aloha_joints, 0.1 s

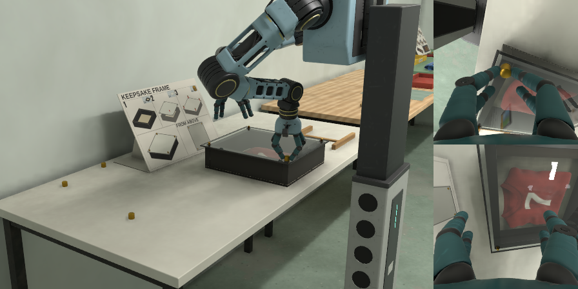R joints 65 20 -87 68 78 -82 -132, 489 -99 972, -16 0 -99, -99 0 16, 112, tips 18 -66 131, 19 66 131, -19 66 131, -19 -66 131. L joints 47 29 -111 122 28 -72 -52, 197 21 908, 6 -17 -98, 94 35 0, 13, tips 17 14 131, 19 -15 132, -19 -26 131, -19 26 131. Torso joints 893. Base. Camera -553 1505 1446, 55 -78 -30, -82 -57 0
[0.812, 0.504, -1.945, 2.125, 0.484, -1.258, -0.907, 0.11, 0.017, 0.014, 0.131, 0.019, -0.015, 0.132, -0.019, -0.026, 0.131, -0.019, 0.026, 0.131, 1.141, 0.358, -1.521, 1.194, 1.354, -1.437, -2.302, 1.00, 0.018, -0.066, 0.131, 0.019, 0.066, 0.131, -0.019, 0.066, 0.131, -0.019, -0.066, 0.131, 0.893, 0.000, 0.000, 0.000]

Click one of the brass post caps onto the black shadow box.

[0.808, 0.504, -1.949, 2.117, 0.477, -1.250, -0.907, 0.00, 0.017, 0.007, 0.129, 0.019, -0.002, 0.128, -0.019, -0.026, 0.132, -0.019, 0.026, 0.131, 1.141, 0.357, -1.520, 1.192, 1.354, -1.437, -2.303, 1.00, 0.018, -0.066, 0.131, 0.019, 0.066, 0.131, -0.019, 0.066, 0.132, -0.019, -0.066, 0.131, 0.893, 0.000, 0.000, 0.000]
